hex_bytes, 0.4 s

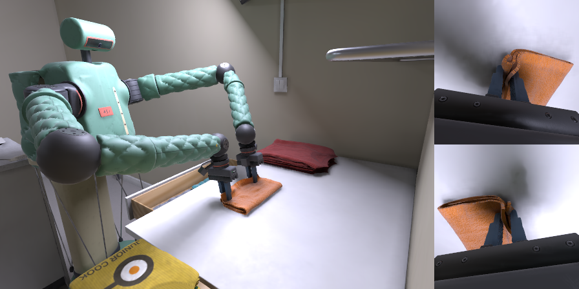R 16 465 844, 13 99 -10, -76 17 63, 14. L 138 466 988, 14 98 -12, 76 -18 -63, 13. Base. Camera 1285, -1 29 96, 100 4 0

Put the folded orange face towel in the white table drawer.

8017D0801803807811F2B8028307FC80F805808F25800800800
